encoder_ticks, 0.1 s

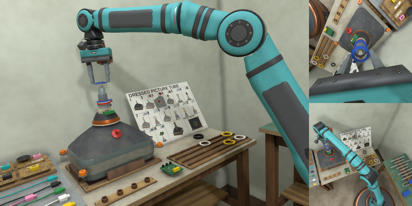R joints -35 22 60 0 98 66, 721 460 359, 0 0 -100, 52 86 0, 52. Camera -206 680 433, 88 -43 -20, -45 -89 -10
1650,2296,2736,2045,3158,2799,52

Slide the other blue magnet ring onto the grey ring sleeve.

1649,2287,2781,2037,3117,2806,44
